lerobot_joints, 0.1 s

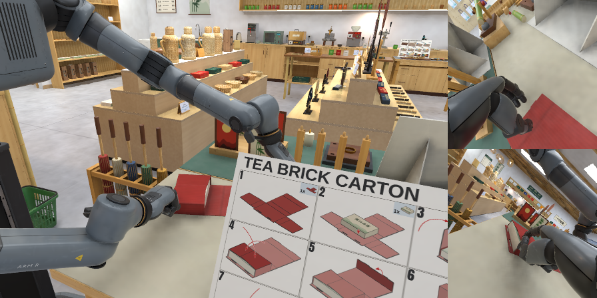R joints 22 32 -68 80 -52 19 78, 410 89 17, 9 44 -89, 18 87 45, 0, tips 35 77 94, 30 110 120, 6 40 65, -13 38 60. L joints 43 33 -49 65 45 -60 28, 668 219 58, -27 3 -96, -96 10 27, 36, tips 17 -21 123, 26 -73 125, 6 -73 124, -15 -74 121. Torso joints 764. Base. Camera 690 -467 473, -21 89 -40, 97 23 1
{"right_j1.pos": 22.3, "right_j2.pos": 31.8, "right_j3.pos": -68.5, "right_j4.pos": 79.6, "right_j5.pos": -52.0, "right_j6.pos": 19.5, "right_j7.pos": 78.3, "right_grip.pos": 0, "right_thumb_x.pos": 35.3, "right_thumb_y.pos": 77.3, "right_thumb_z.pos": 94.4, "right_index_x.pos": 29.5, "right_index_y.pos": 110.1, "right_index_z.pos": 120.2, "right_middle_x.pos": 5.6, "right_middle_y.pos": 40.1, "right_middle_z.pos": 64.9, "right_ring_x.pos": -13.0, "right_ring_y.pos": 37.7, "right_ring_z.pos": 59.6, "left_j1.pos": 42.9, "left_j2.pos": 33.4, "left_j3.pos": -48.7, "left_j4.pos": 64.6, "left_j5.pos": 44.9, "left_j6.pos": -60.2, "left_j7.pos": 28.1, "left_grip.pos": 38, "left_thumb_x.pos": 17.2, "left_thumb_y.pos": -20.7, "left_thumb_z.pos": 123.2, "left_index_x.pos": 25.9, "left_index_y.pos": -73.1, "left_index_z.pos": 124.6, "left_middle_x.pos": 5.6, "left_middle_y.pos": -73.3, "left_middle_z.pos": 124.2, "left_ring_x.pos": -15.0, "left_ring_y.pos": -73.7, "left_ring_z.pos": 121.1, "t1.pos": 763.9, "forward.pos": 0.0, "left.pos": 0.0, "turn_left.pos": 0.0}

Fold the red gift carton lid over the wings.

{"right_j1.pos": 22.7, "right_j2.pos": 31.9, "right_j3.pos": -69.0, "right_j4.pos": 79.4, "right_j5.pos": -52.2, "right_j6.pos": 19.1, "right_j7.pos": 78.9, "right_grip.pos": 0, "right_thumb_x.pos": 35.3, "right_thumb_y.pos": 77.4, "right_thumb_z.pos": 94.6, "right_index_x.pos": 29.5, "right_index_y.pos": 105.0, "right_index_z.pos": 121.8, "right_middle_x.pos": 5.6, "right_middle_y.pos": 40.2, "right_middle_z.pos": 64.9, "right_ring_x.pos": -12.9, "right_ring_y.pos": 37.7, "right_ring_z.pos": 59.5, "left_j1.pos": 43.1, "left_j2.pos": 32.4, "left_j3.pos": -49.1, "left_j4.pos": 62.2, "left_j5.pos": 44.5, "left_j6.pos": -58.2, "left_j7.pos": 27.6, "left_grip.pos": 38, "left_thumb_x.pos": 17.2, "left_thumb_y.pos": -20.6, "left_thumb_z.pos": 123.2, "left_index_x.pos": 26.0, "left_index_y.pos": -72.7, "left_index_z.pos": 125.1, "left_middle_x.pos": 5.6, "left_middle_y.pos": -73.0, "left_middle_z.pos": 124.6, "left_ring_x.pos": -15.4, "left_ring_y.pos": -74.0, "left_ring_z.pos": 121.1, "t1.pos": 763.8, "forward.pos": 0.0, "left.pos": 0.0, "turn_left.pos": 0.0}
